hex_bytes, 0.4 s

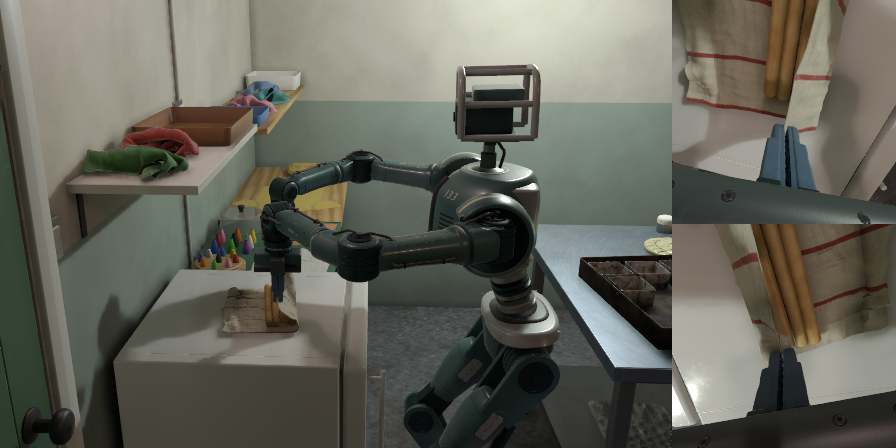R -149 679 1685, -4 100 -1, -100 -4 -5, 2. L -142 678 1465, -3 100 1, 100 3 3, 2. Base. Camera 773, 0 32 95, 100 0 0

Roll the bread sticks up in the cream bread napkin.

80C875866868800815FDE8057948507A77FE812FCC800800800
